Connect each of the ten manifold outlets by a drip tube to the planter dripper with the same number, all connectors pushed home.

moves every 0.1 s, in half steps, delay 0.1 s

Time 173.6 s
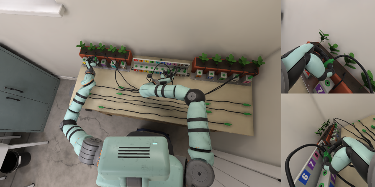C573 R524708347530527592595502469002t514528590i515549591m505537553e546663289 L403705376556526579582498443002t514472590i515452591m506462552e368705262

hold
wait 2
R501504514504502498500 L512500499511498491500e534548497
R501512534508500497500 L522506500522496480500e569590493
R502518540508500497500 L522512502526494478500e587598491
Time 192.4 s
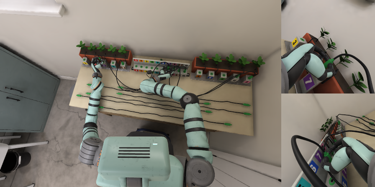C573 R524713357531520593595500468002t514528590i515549591m505537553e543676288 L408707378554494584584495446002t515472590i515452592m506462552e392729259

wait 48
R499494488 L500492496498500504500
R498492478 L500488496493500505500
R497488468 L500486496491500505500
R498484464 L499486494489500505500
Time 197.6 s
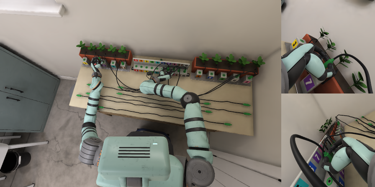C573 R524712353531520593595500469002t514528590i515549591m505537553e543672288 L408706377554500584584495446002t515472590i515452592m506462552e388726259

R501474468 L501486494491500505500
R501464472 L500486496493500505500
R500456480 L500488496493500505500
R501450488 L500490496494500503500
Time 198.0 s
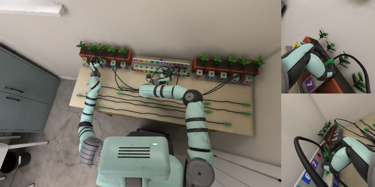C573 R523705347530520593595500469002t514528590i515549591m505537553e544662289 L408705377554507584584495446002t515472590i515452592m506462552e384723260

R500454496
R500464502
R500478500
hold
